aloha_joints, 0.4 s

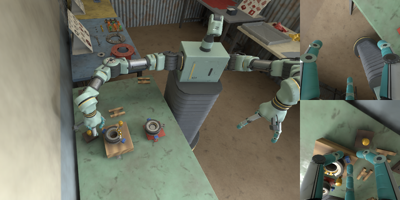R joints 109 77 -106 66 -125 115 -61, 419 -651 126, 0 1 -100, -98 -20 0, 39, tips 0 -27 147, 24 14 147, -23 13 146. L joints 122 18 -100 68 -106 126 -84, 542 108 332, 0 0 -100, 0 -100 0, 142, tips 0 82 147, 71 -41 147, -71 -41 147. Torso joints 342. Base. Camera 899 -445 928, -65 10 -75, 7 99 7
[2.135, 0.314, -1.754, 1.192, -1.853, 2.204, -1.472, 1.00, 0.000, 0.082, 0.147, 0.071, -0.041, 0.147, -0.071, -0.041, 0.147, 1.896, 1.339, -1.842, 1.149, -2.184, 2.009, -1.066, 0.27, 0.000, -0.027, 0.147, 0.024, 0.014, 0.147, -0.023, 0.013, 0.146, 0.342, 0.000, 0.000, 0.000]

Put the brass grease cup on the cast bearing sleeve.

[2.135, 0.314, -1.754, 1.192, -1.853, 2.205, -1.472, 1.00, 0.000, 0.082, 0.147, 0.071, -0.041, 0.147, -0.071, -0.041, 0.147, 1.810, 1.359, -1.863, 0.964, -2.090, 1.870, -1.507, 0.27, 0.000, -0.027, 0.147, 0.024, 0.014, 0.147, -0.024, 0.013, 0.146, 0.342, 0.000, 0.000, 0.000]
